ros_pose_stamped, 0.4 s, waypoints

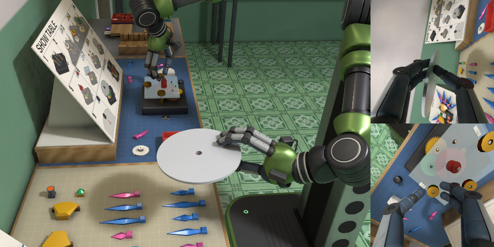R 496 -187 79, 0 0 -100, 65 76 0, 30, tips 0 -24 145, 12 23 147, -12 23 147. L 384 335 177, 88 -45 17, 15 -8 -98, 0, tips 0 8 143, 12 -8 146, -12 -7 146. Base. Camera 528 928 625, -9 -83 -56, -100 9 2
right_pose: {position: {x: 0.4956, y: -0.1869, z: 0.0792}, orientation: {x: -0.345, y: -0.939, z: -0.001, w: 0.000}}
right_gripper: {position: 0.0297}
right_thumb: {thumb_x: 0.0000, thumb_y: -0.0238, thumb_z: 0.1455}
right_index: {index_x: 0.0115, index_y: 0.0231, index_z: 0.1469}
right_middle: {middle_x: -0.0115, middle_y: 0.0230, middle_z: 0.1470}
left_pose: {position: {x: 0.3839, y: 0.3355, z: 0.1767}, orientation: {x: -0.335, y: 0.549, z: -0.655, w: 0.398}}
left_gripper: {position: 0.0000}
left_thumb: {thumb_x: 0.0000, thumb_y: 0.0080, thumb_z: 0.1434}
left_index: {index_x: 0.0115, index_y: -0.0078, index_z: 0.1460}
left_middle: {middle_x: -0.0115, middle_y: -0.0070, middle_z: 0.1458}
base: {forward: 0.0000, left: 0.0000, turn_left: 0.000}

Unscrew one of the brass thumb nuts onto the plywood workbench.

right_pose: {position: {x: 0.4957, y: -0.1870, z: 0.0790}, orientation: {x: -0.345, y: -0.939, z: -0.001, w: 0.000}}
right_gripper: {position: 0.0027}
right_thumb: {thumb_x: 0.0000, thumb_y: -0.0187, thumb_z: 0.1446}
right_index: {index_x: 0.0115, index_y: 0.0164, index_z: 0.1472}
right_middle: {middle_x: -0.0115, middle_y: 0.0140, middle_z: 0.1471}
left_pose: {position: {x: 0.3840, y: 0.3354, z: 0.1768}, orientation: {x: -0.335, y: 0.549, z: -0.655, w: 0.398}}
left_thumb: {thumb_x: 0.0000, thumb_y: -0.0181, thumb_z: 0.1274}
left_index: {index_x: 0.0115, index_y: 0.0182, index_z: 0.1311}
left_middle: {middle_x: -0.0115, middle_y: 0.0159, middle_z: 0.1335}
base: {forward: 0.0002, left: -0.0002, turn_left: 0.000}
